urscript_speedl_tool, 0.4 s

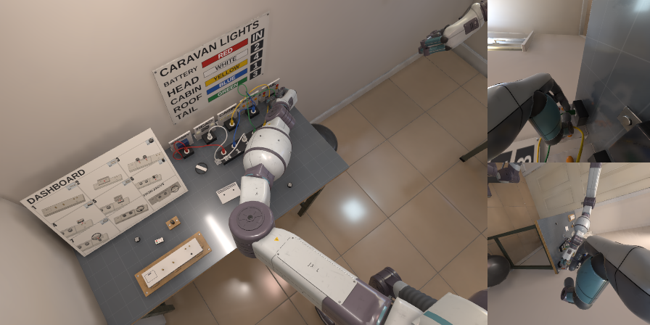R 614 791 790, -47 77 43, -68 -1 -73, 8, tips 24 38 133, 26 79 135, 9 55 93. L 131 1069 775, -46 57 67, -82 1 -57, 0, tips 22 -45 133, 27 -70 137, 9 -55 82. Base. Camera 1911, 0 92 40, 100 0 0

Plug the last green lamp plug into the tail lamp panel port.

speedl(in_tool([0.000, 0.000, 0.000, 0.00, 0.00, 0.00]), a=5) # right
rq_move(238) # right
set_thumb([0.000, 0.000, 0.000]) # right
set_index([0.000, 0.000, 0.000]) # right
set_middle([0.000, 0.000, 0.000]) # right
speedl(in_tool([-0.005, 0.000, -0.003, 0.00, 0.00, 0.00]), a=5) # left
rq_move(235) # left
set_thumb([0.000, 0.027, 0.007]) # left
set_index([-0.004, -0.030, 0.005]) # left
set_middle([-0.002, -0.001, 0.015]) # left
set_base([0.000, 0.000, 0.002])
